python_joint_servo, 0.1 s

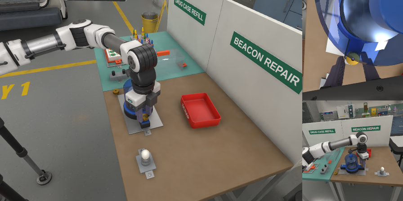R joints -10 94 83 92 86 97 169, 681 -320 839, 1 0 -100, 95 32 1, 33. Torso joints 506. Camera 481 -725 1322, 36 64 -68, 88 -48 1
arm.servo_j([-0.176, 1.639, 1.445, 1.613, 1.505, 1.697, 2.946])
arm.gripper.move(0.033)
torso.move(0.506)

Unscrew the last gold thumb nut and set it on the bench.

arm.servo_j([-0.176, 1.639, 1.445, 1.613, 1.505, 1.697, 2.945])
arm.gripper.move(0.019)
